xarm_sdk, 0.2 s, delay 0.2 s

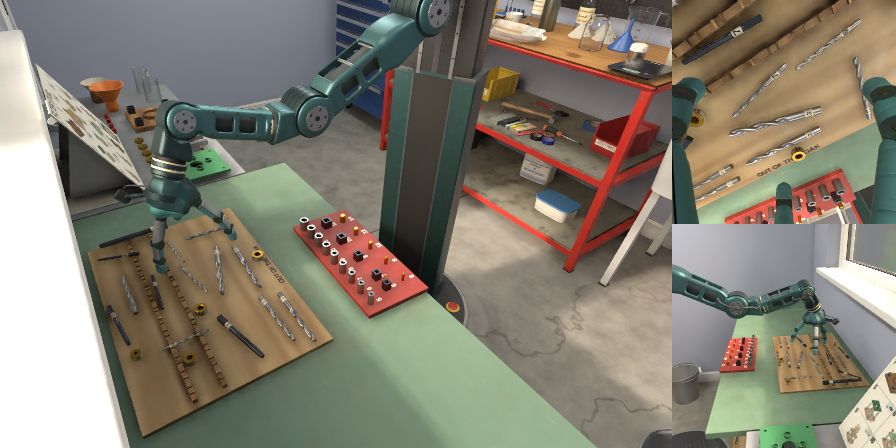R 625 -222 102, -15 -1 -99, -98 -8 15, 148, tips 0 -84 153, 73 42 153, -73 42 153. Base. Camera 1065 385 657, -69 -41 -60, -52 85 1
arm.set_servo_cartesian([625.3, -222.3, 102.0, 171.1, 0.1, -85.3])
arm.set_gripper_position(850)
arm.move_thumb(0.0, -84.1, 152.5)
arm.move_index(72.9, 42.1, 152.9)
arm.move_middle(-72.7, 42.0, 152.6)
base.move(0.0, 0.0, 0.0)

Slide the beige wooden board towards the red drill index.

arm.set_servo_cartesian([625.4, -222.3, 97.9, 171.2, 0.1, -85.3])
arm.move_thumb(0.0, -83.2, 152.7)
arm.move_index(73.2, 42.1, 152.8)
